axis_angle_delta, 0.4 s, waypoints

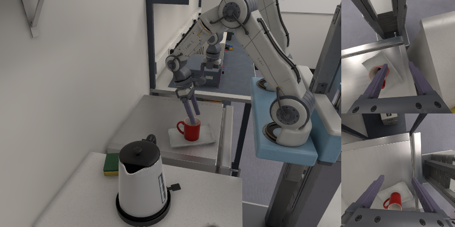R 559 -291 197, 0 0 -100, -97 24 0, 79. L 587 32 195, -36 5 -93, 14 99 0, 60. Camera 490 878 745, 20 -82 -54, -97 -23 0

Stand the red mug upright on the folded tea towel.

done
